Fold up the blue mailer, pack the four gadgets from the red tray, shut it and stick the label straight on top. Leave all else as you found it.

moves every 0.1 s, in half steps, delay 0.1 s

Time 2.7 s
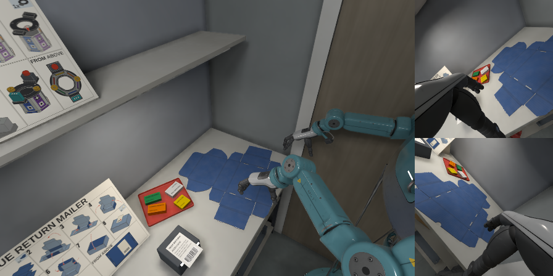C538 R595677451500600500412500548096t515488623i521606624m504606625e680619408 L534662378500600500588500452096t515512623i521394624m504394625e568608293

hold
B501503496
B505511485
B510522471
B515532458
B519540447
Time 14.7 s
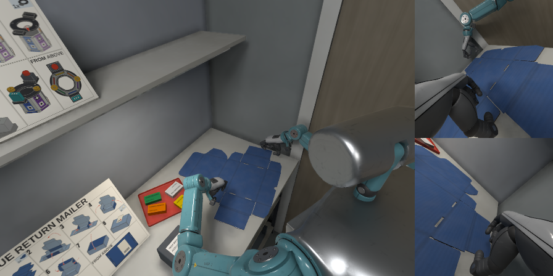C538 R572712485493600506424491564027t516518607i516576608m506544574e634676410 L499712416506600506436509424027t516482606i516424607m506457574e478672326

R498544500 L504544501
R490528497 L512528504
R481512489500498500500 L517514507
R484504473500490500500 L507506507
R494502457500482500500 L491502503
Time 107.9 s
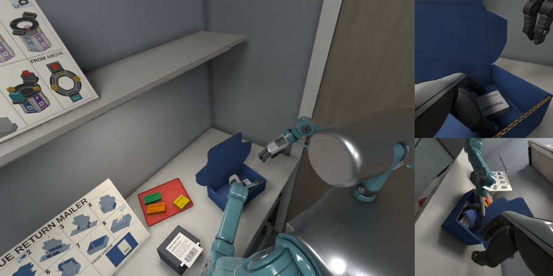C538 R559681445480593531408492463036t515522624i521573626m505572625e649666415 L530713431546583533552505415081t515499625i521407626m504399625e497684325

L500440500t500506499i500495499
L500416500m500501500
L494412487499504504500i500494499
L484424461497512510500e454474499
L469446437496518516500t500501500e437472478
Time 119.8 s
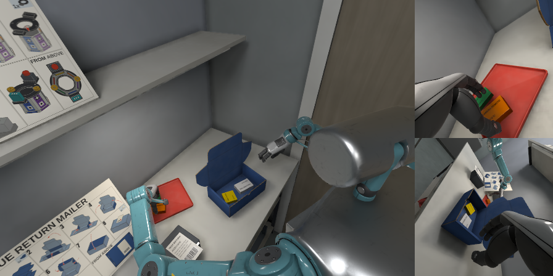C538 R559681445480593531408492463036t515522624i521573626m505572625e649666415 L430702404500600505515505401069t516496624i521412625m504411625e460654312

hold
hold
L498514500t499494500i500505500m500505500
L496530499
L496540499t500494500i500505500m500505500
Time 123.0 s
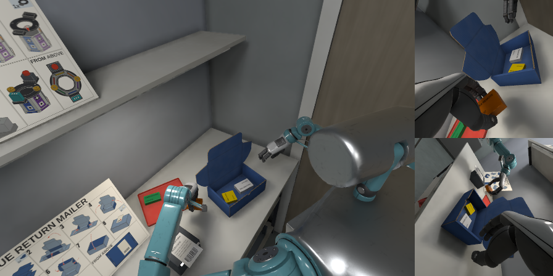C538 R559681445480593531408492463036t515522624i521573626m505572625e649666415 L479687392500600507485507401039t515482624i521429626m504429626e458654298

L598494537500512500500
L593500551498510500500
L586506560498510498500
L579512567498508498500
L572514570
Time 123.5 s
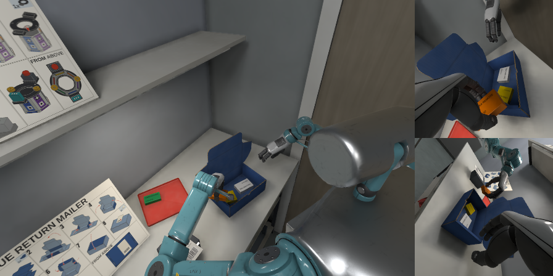C538 R559681445480593531408492463036t515522624i521573626m505572625e649666415 L503687404502600505475506403039t515482624i521429626m504429626e466661319

L558512559500504500500
L542510545
L523506524
hold
hold
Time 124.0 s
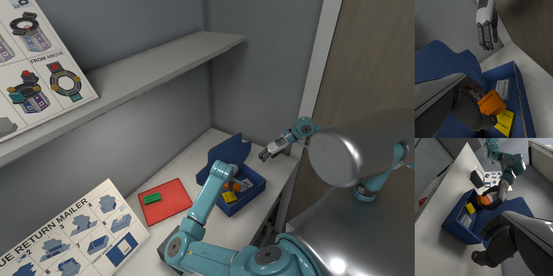C538 R559681445480593531408492463036t515522624i521573626m505572625e649666415 L515690416502600505473505404039t515482624i521429626m504429626e473663330

hold
L498516500
L498534500
L498550498
L498558500
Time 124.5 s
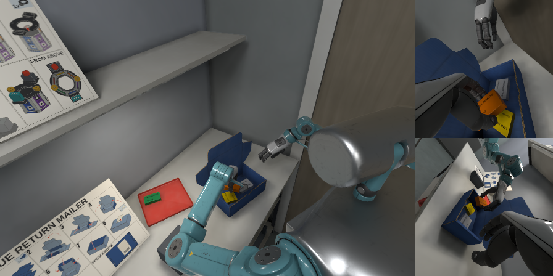C538 R559681445480593531408492463036t515522624i521573626m505572625e649666415 L515694416502600505473505404039t515482624i521429626m504429626e474666328

L500562500
L500556500
L500542498
L500528500
L500514500
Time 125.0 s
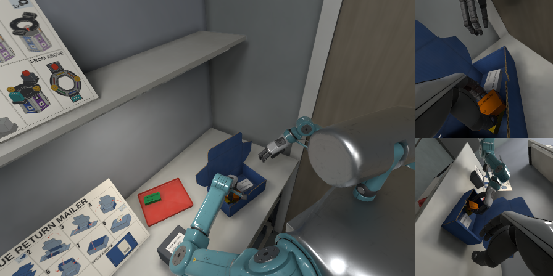C538 R559681445480593531408492463036t515522624i521573626m505572625e649666415 L515708416502600505473505404039t515482624i521429626m504429626e476670325

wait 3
L500502500t500494499i500503499m500502499
Lt500501500i500501500m500501500
Li500499500m500499500
Lt500502500i500498500m500498500
Lt500502500i500498500m500497500
L500500500t500503500i500497500m500497500
Lt500507500i500490500m500491500
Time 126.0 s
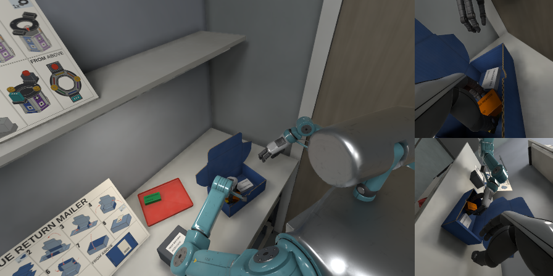C538 R559681445480593531408492463036t515522624i521573626m505572625e649666415 L515709416502600505473505404045t515486624i521426626m504425626e476670325

Lt500512500i500485500m500486500
Lt500509500
Lt500505500
hold
hold
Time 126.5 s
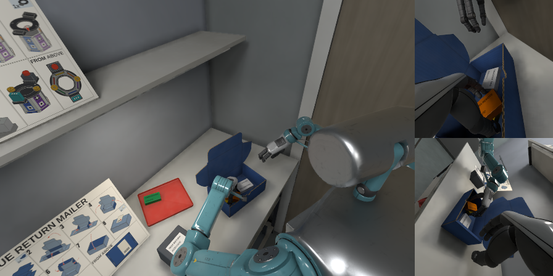C538 R559681445480593531408492463036t515522624i521573626m505572625e649666415 L515709416502600505473505404069t515496624i521412626m504412626e476670325

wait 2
L500488500e493490505
L500464500
L501438494500498500500
L502416486
L485416467502494500500
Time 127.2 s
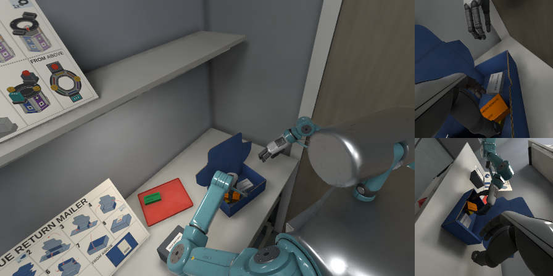C538 R559681445480593531408492463036t515522624i521573626m505572625e649666415 L515697415502600505474506404069t515496624i521412626m504412626e473666327

L458442441504486503500
L436468428506480503500
L422480429506478503500
L412488440504478501500
L406494451504478501500
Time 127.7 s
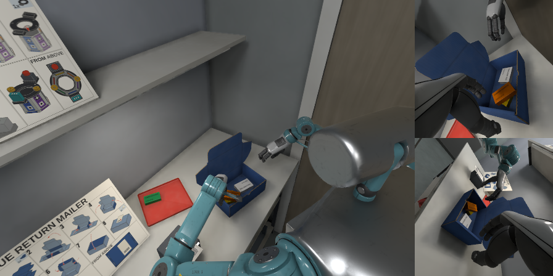C538 R559681445479593531408492463036t515522624i521573626m505572625e649666415 L498687398499599510490510401069t515496624i521412626m504412626e463661307

L400500465504478501500
L396506480504480499500
L394514494502480498500
L392518506502482498500
L394520516500482498500
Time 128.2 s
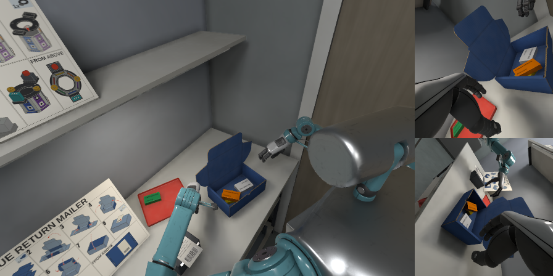C538 R560681445480593531408492463036t515522624i521573626m505572625e649666415 L470689394498599513509513401069t515496624i521412626m504412626e459655293

L397522525500484500500e496494516
L400524533500484500500e499498530
L401526539500484500500
L406524546498486498500
L407526551496486499500
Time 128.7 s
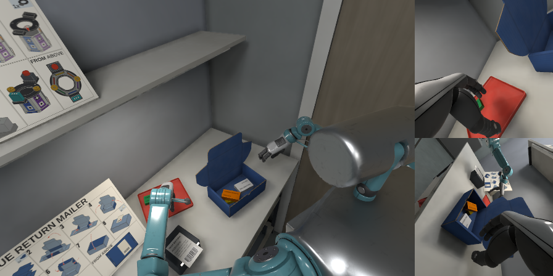C538 R560681445480593531408492463036t515522624i521573626m505572625e649666415 L443696403498599512523512403069t515496624i521412626m504412626e459655303

L409526555496486499500
L412524559496486499500
L423520555496488501500
L440516546496490501500
L463510531496494501500
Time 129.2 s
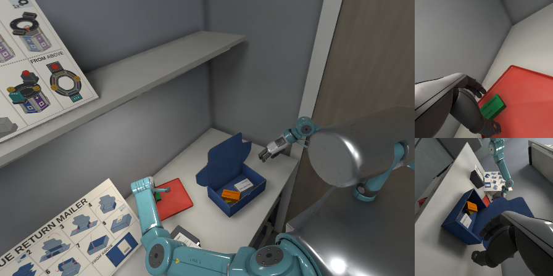C538 R559681445480593531408492463036t515522624i521573626m505572625e649666415 L422702416499600507534507406069t515496624i521412626m504412626e464652327

L485504516
L497500506500498502500
hold
hold
hold
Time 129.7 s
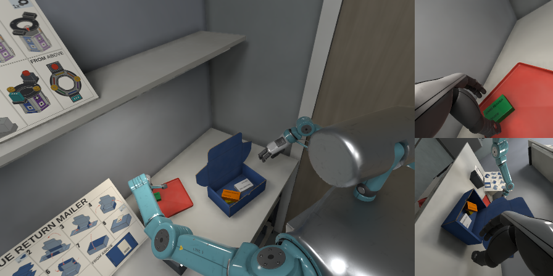C538 R559681445480593531408492463036t515522624i521573626m505572625e649666415 L420702418498600506536507407069t515496624i521412626m504412626e466650332

hold
L500516500t500497500i500502500m500503500
L498530502t500495500i500504500m500505500
L497538504
L495538503t500495500i500504500m500505500
L498536502t500495500i500504500m500505500
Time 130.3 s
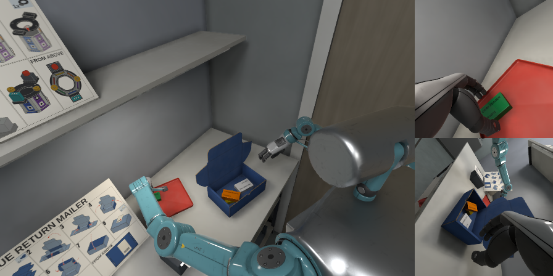C538 R559681445480593531408492463036t515522624i521573626m505572625e649666415 L420708419498600506535507407061t515492624i521415626m504416626e469650336

L500530500i500504500m500505500
L500518500t500496500i500505500m500506500
Lt500496500i500505500m500506500
Li500505500m500506500
Lt501495500i500505500m500506500
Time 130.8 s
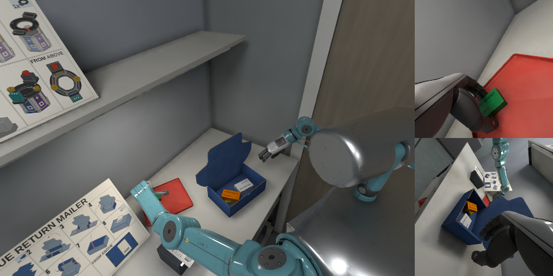C538 R560680445480593531408492463036t515522624i521573626m505572625e649666415 L419713419498600506535507407050t514488624i521422626m504424626e471650339

Li500506500m500506500
Li500506500m500506500
Lt500495500i500506500m500506500
Lt500499500i500506500m500501499
Li500506500
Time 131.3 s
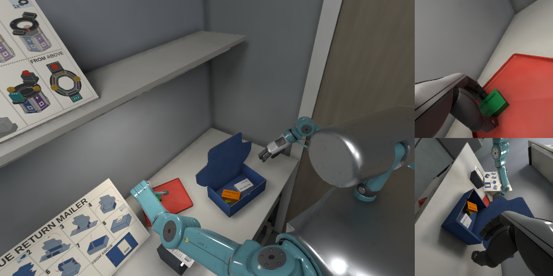C538 R560681445480593531408492463036t515522624i521573626m505572625e649666415 L419713419498600506535507407041t515486624i521430626m504431626e471650339

Lt500497500i500502499m500503499
L500502498t501492499i500503498m500505499
L500486498t501487499i500506498m500505499
L500464498t502486499m500505499
L507446493500504500500t501487499
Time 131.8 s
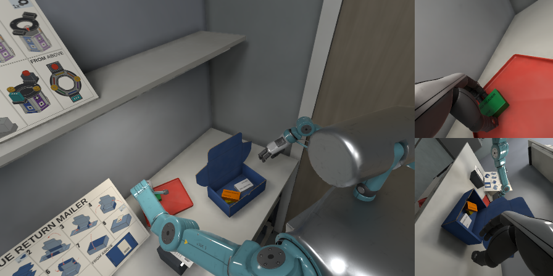C538 R559681445480593531408492463036t515522624i521573626m505572625e649666415 L419709419498600506535507407039t515485624i522431625m504432626e469651336

L522442485500506498500i499507499
L548454467499512494500
L572468452497518491500e467514410
L585476444499522494500
L592476443501524494500
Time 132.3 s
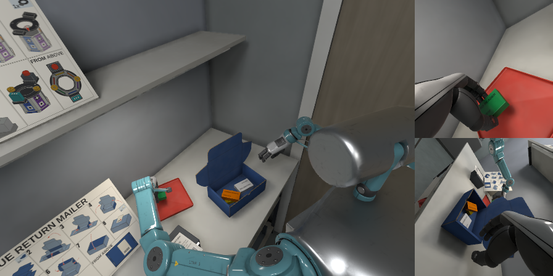C538 R559681445480593531408492463036t515522624i521573626m505572625e649666415 L433698410502600505524505403039t515485625i521431626m504432626e461654316

L591474445501526494500
L591476449503526496500
L594476456505526497500
L597476462506528499500
L600476471506530499500
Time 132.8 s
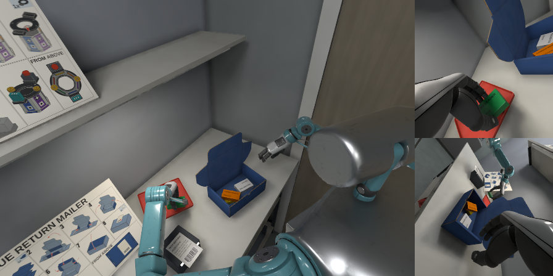C538 R559681445480593531408492463036t515522624i521573626m505572625e649666415 L458692397505600508501508400039t515485625i521431626m504432626e458654298

L602478479506530499500
L605480490506530501500t499488498m500506498
L605482502506530501500
L605486516506530501500
L601490530506528503500
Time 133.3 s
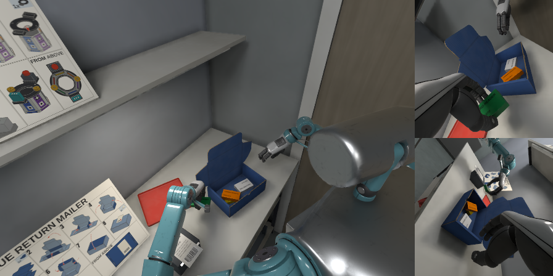C538 R560681445480593531408492463036t515522624i521573626m505572625e649666415 L486687395506599512474513405039t514485624i521432626m504432626e459656298

L597494543504526503500
L593498551500526502500
L588502560498524502500e528512593
L583504567497522504500
L576504574497520504500
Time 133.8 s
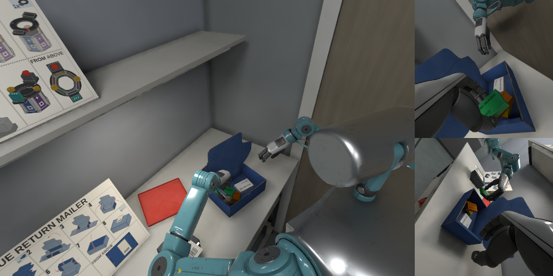C538 R559681445480593531408492463036t515522624i521573626m505572625e649666415 L510687410506599511452512413039t514485624i521432626m504432626e466661321

L573506578498520502500
L569510579496518501500
L565510579495516503500
L553508567495514503500
L539506550498510502500
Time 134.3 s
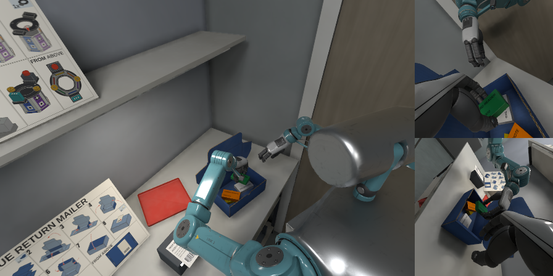C538 R559681445480593531408492463036t515522624i521573626m505572625e649666415 L527689428505600506439508421039t514485624i521432626m504432626e478659341

L518504527
hold
hold
hold
L498524502
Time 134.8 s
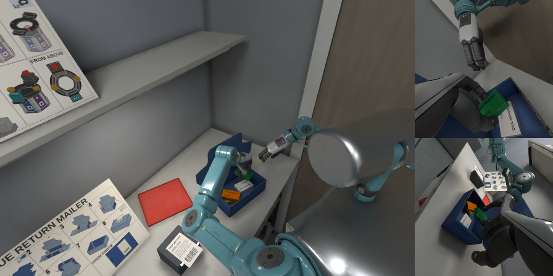C538 R559681445480593531408492463036t515522624i521573626m505572625e649666415 L530689433505600505437507423039t514485624i521432626m504432626e484657348

L495550503
L496570501
L498574502
L500562500
L500542500t501488499
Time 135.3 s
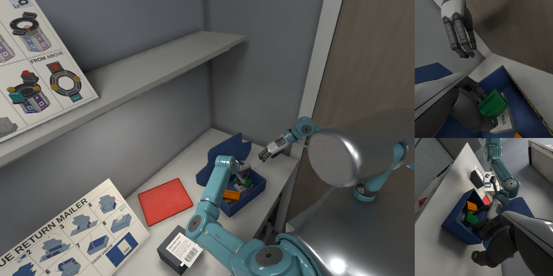C538 R559681445480593531408492463036t515522624i521573626m505572625e649666415 L529706433505600505437507423039t514485624i521432626m504432626e488663346

L500522500
hold
hold
Rt500497500i500502500m499503500 Lt501491499i500504499m500504498
Rt500491500i500508500m499508500 Lt500497500i500502500m500501500
Rt500488501i500511500m500512500 Lt500501500i500499500m500499500
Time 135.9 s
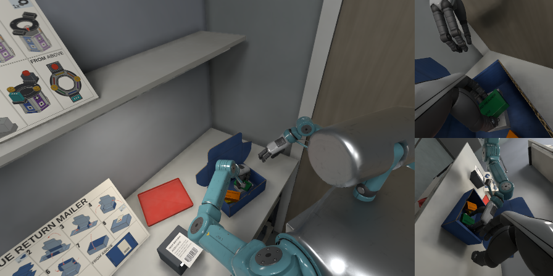C538 R559681445480593531408492463041t515519624i521575626m504575625e649666415 L529708433505600505437507423039t514486624i521432626m504432625e488664346

Rm500509500 Lt500501500i500499500m500499500
Rt500494500 Lt500502500i500498500m500498500
Lt500502500i500497500m500497500
Lt500506500i500493500m500493500
Lt501511500i500486500m500486500
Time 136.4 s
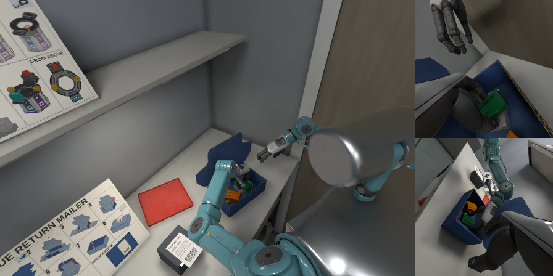C538 R560681445480593531408492463060t515509624i521584626m504584625e649666415 L529708433505600505437507423046t514489624i521427626m504428626e488664346

Lt501511499
Lt501507499
Lt500499500
Lt500494500
L500496500t500493501
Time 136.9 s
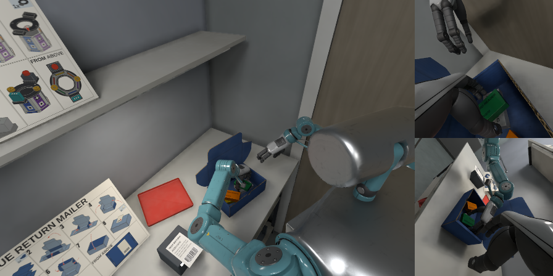C538 R559681445480593531408492463060t515509624i521584626m504584625e649666415 L529708433505600505437507423066t515496624i521416626m504416626e488664346

L500478500
L498452498t500497500
L495426491502502500500
R498500502500498502500 L487414482504506501500
R491496509499488506500 L460428468512514500500
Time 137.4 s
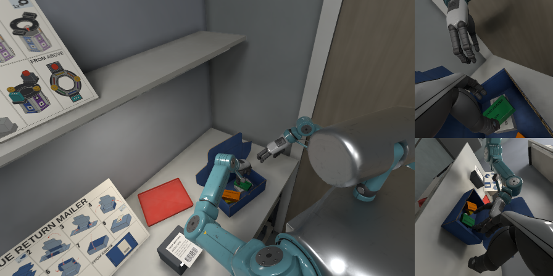C538 R559681445479593531408492462060t515509624i521584626m504584625e649666415 L528694431504600507436508424060t515491624i521415626m504416626e484660346

R483490516497476508500 L436450456520522499500e438490444
R475486518497468510500 L423464448524526500500
R471488516496466512500 L424466444524526502500
R471490516496466512500 L426468442524526502500
R473490516496466512500 L428468444524526500500
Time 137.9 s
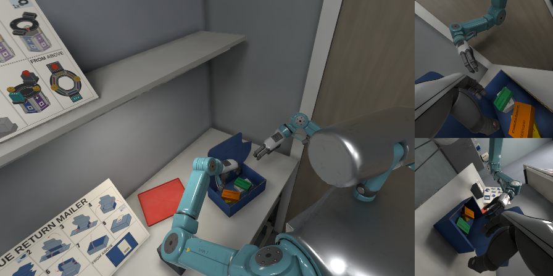C538 R553678449463591520423482439060t515509624i521584626m504584625e640664419 L510683418507596527421522443060t515491624i521415626m504416626e468659328

R475490516496466512500 L427470448526526500500
R481490519496466512500 L428472453526526502500
R486490522496466512500 L431476461526526502500
R492488525496468514500 L434478470524526502500
R500490526496470514500 L440484481522524501500
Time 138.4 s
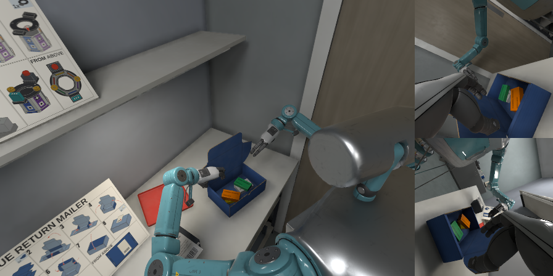C538 R548675454449586502448471420060t515509624i521584626m504584625e626657424 L491675408516587546410532470060t515491624i521415626m504416626e462658313

R506490527496472514500 L451486488520520501500
R505494517497482510500 L473492494512512502500
L490498498
hold
L500500500500500500500
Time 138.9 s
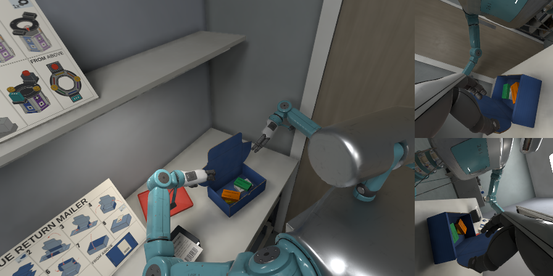C538 R548673457444582493462466414060t515509624i521584626m504584625e620651426 L485673406520583553407533482060t515491624i521415626m504416626e462658313

hold
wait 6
R504500501 L504502503 B500500501
R512500502500502500500 L509502509500502500500 B500500505
R521500505500504500500 L514500516500504500500 B500500510
R529500507500506500500 L517498521500506500500 B500500514
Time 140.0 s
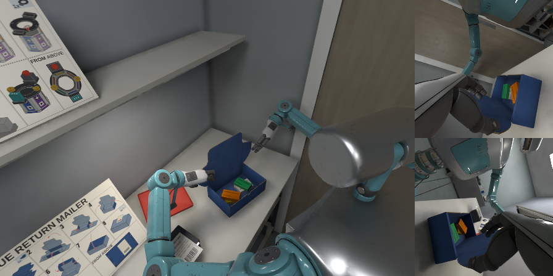C538 R548673457444583493461466414060t515509624i521584626m504584625e621652427 L485673406520583553408534482060t515491624i521415626m504416626e463658313

R535500507500508500500 L523500524500506500500 B500500517
R539500510500508500500 L526500526500508500500 B500500518
R539500510500508500500 L524500526500508500500 B500500517
R533500509500506500500 L521500523500506500500 B500500515
R525500506500504500500 L517500519500504500500 B500500513
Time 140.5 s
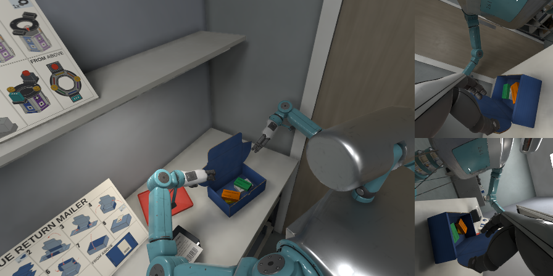C538 R548673457444583493461466414060t515509624i521584626m504584625e622655428 L485673406520583552408534482060t515491624i521415626m504416626e465658313

R518500503 L510500512500504500500 B500500509
R508500501500502500500
L502500502
hold
hold
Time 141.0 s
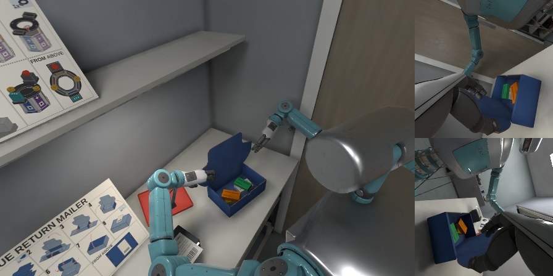C538 R548673457444583493461467414060t515509624i521584626m504584625e622656429 L485673406520583552407534482060t515491624i521415626m504416626e466658313

R500500500
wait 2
R483500516502494498500 L485498516498504502500
R467498527503490496500 L476498535497510504500
R451498519503490494500 L487498547497510506500
R447498502503492496500 L505498547497506504500
